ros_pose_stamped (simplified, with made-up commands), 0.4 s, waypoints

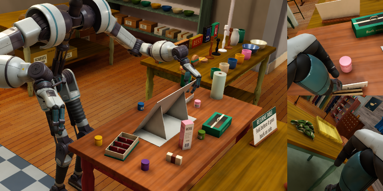R 614 -608 253, 27 -21 -94, 88 -35 33, 30, tips 21 23 153, 22 93 155, 8 54 93. L 651 432 81, 9 -31 -95, -96 -26 0, 0, tips 21 -44 153, 24 -72 155, 8 -54 93. Base. Camera 1600 -1420 1039, -52 73 -44, 80 60 6
right_pose: {position: {x: 0.6141, y: -0.6082, z: 0.2533}, orientation: {x: 0.821, y: 0.544, z: 0.054, w: 0.165}}
right_gripper: {position: 0.0301}
right_thumb: {thumb_x: 0.0215, thumb_y: 0.0230, thumb_z: 0.1530}
right_index: {index_x: 0.0219, index_y: 0.0928, index_z: 0.1548}
right_middle: {middle_x: 0.0084, middle_y: 0.0542, middle_z: 0.0932}
left_pose: {position: {x: 0.6513, y: 0.4317, z: 0.0811}, orientation: {x: 0.784, y: -0.598, z: 0.131, w: 0.099}}
left_gripper: {position: 0.0000}
left_thumb: {thumb_x: 0.0214, thumb_y: -0.0445, thumb_z: 0.1534}
left_index: {index_x: 0.0241, index_y: -0.0716, index_z: 0.1551}
left_middle: {middle_x: 0.0081, middle_y: -0.0543, middle_z: 0.0931}
base: {forward: 0.0000, left: 0.0000, turn_left: 0.000}

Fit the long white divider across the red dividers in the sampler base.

right_gripper: {position: 0.0302}
right_thumb: {thumb_x: 0.0213, thumb_y: 0.0223, thumb_z: 0.1531}
right_index: {index_x: 0.0218, index_y: 0.0930, index_z: 0.1548}
right_middle: {middle_x: 0.0088, middle_y: 0.0543, middle_z: 0.0932}
left_pose: {position: {x: 0.6515, y: 0.4331, z: 0.0346}, orientation: {x: 0.786, y: -0.597, z: 0.132, w: 0.096}}
left_thumb: {thumb_x: 0.0214, thumb_y: -0.0441, thumb_z: 0.1538}
left_index: {index_x: 0.0240, index_y: -0.0718, index_z: 0.1551}
left_middle: {middle_x: 0.0081, middle_y: -0.0542, middle_z: 0.0935}
base: {forward: -0.0002, left: 0.0002, turn_left: 0.000}
